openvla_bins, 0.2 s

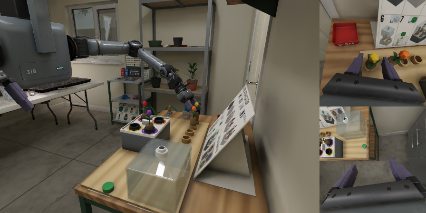R -350 22 408, 49 82 30, -22 45 -87, 94. L 207 14 1013, 58 79 -21, -62 25 -74, 55. Base. Camera 436, 0 -95 -32

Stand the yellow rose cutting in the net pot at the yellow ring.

128 128 128 128 128 128 255 128 138 131 128 128 128 148 128 128 128
